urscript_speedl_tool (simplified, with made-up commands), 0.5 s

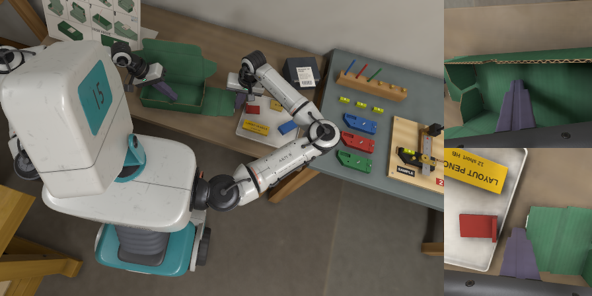R 106 916 542, -9 100 2, -99 -9 12, 0. L -147 912 572, 54 84 -5, -83 54 10, 0. Base. Camera 929, 4 93 36, 100 -5 0

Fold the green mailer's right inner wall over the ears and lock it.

right: speedl(in_tool([0.000, 0.023, -0.024, -0.68, 0.01, 0.01]), a=5)
right: rq_move(255)
left: speedl(in_tool([0.000, 0.000, 0.000, 0.00, 0.00, 0.00]), a=5)
left: rq_move(255)
set_base([0.000, 0.000, 0.000])
